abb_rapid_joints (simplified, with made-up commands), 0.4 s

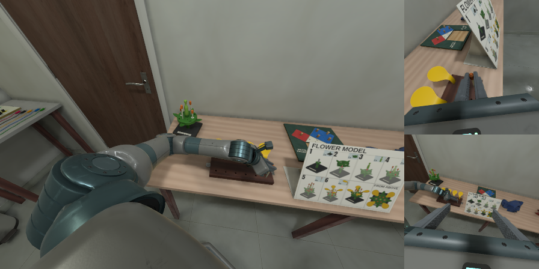R joints 30 100 36 123 -50 84 14, 352 -360 1479, 63 46 -62, 60 -80 2, 128. L joints 43 33 -62 125 -153 69 38, 596 19 962, 60 -47 -65, -62 -78 0, 13. Torso joints 785. Base. Head 39 44. Camera 117 50 1514, 55 46 -70, 63 -77 0
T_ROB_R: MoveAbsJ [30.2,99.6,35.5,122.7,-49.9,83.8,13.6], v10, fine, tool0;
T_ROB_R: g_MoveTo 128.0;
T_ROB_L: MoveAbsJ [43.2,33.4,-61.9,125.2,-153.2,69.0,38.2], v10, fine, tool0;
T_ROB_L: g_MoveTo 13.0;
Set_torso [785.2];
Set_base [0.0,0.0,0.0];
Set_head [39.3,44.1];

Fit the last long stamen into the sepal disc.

T_ROB_R: MoveAbsJ [30.2,99.5,35.5,122.8,-49.9,83.9,13.7], v10, fine, tool0;
T_ROB_L: MoveAbsJ [44.9,33.3,-61.4,126.3,-151.5,70.8,38.6], v30, fine, tool0;
T_ROB_L: g_MoveTo 0.0;
